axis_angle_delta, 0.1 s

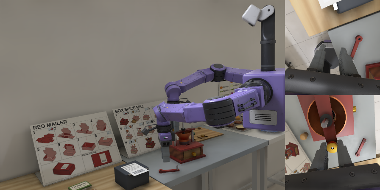R 492 122 170, 0 0 -100, -87 50 0, 25. L 414 378 113, 0 0 -100, 60 -80 0, 34. Base. Camera -137 1360 568, 55 -82 -15, -84 -54 -7

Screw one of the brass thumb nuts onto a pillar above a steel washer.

right position: 0.0 0.0 0.0; rotation: 0.00 0.00 1.00 22.5; gripper: 4.0
left position: 0.0 0.0 0.0
